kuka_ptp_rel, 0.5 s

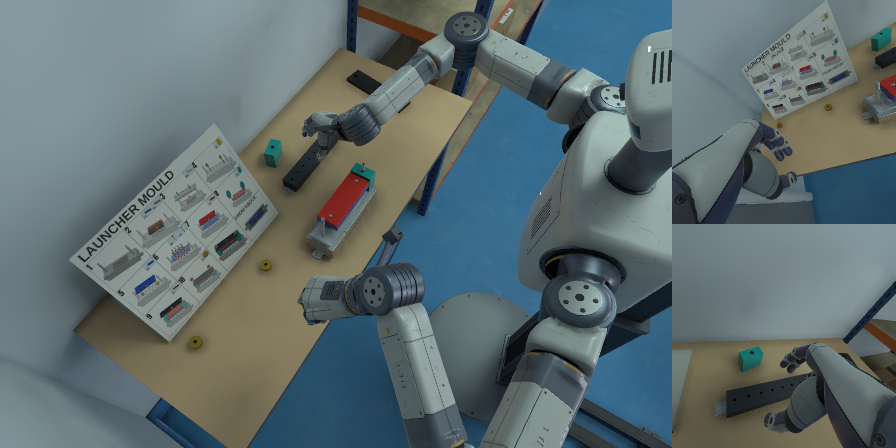R joints 90 25 -101 91 45 -85 126, 672 -115 134, 29 14 -95, 66 -74 9, 70, tips 15 5 125, 24 90 126, 7 89 126, -10 40 66, -21 39 60. L joints 73 81 -56 133 70 -84 55, 449 319 244, -1 0 -100, -100 -9 1, 23, tips 14 -28 125, 24 -65 125, 6 -66 126, -10 -40 66, -22 -39 60. Torso joints 665. Base. Camera 324 591 1045, 19 -48 -86, -93 -37 0

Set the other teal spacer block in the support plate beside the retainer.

R: PTP_REL {A1 -5.35, A2 -9.74, A3 1.57, A4 -21.70, A5 -3.21, A6 1.77, A7 11.56}
L: PTP_REL {A1 -0.19, A2 0.06, A3 -0.14, A4 0.09, A5 -0.23, A6 0.22, A7 0.10}
L: GRIP(22.9)
SET_torso({t1 1.6})
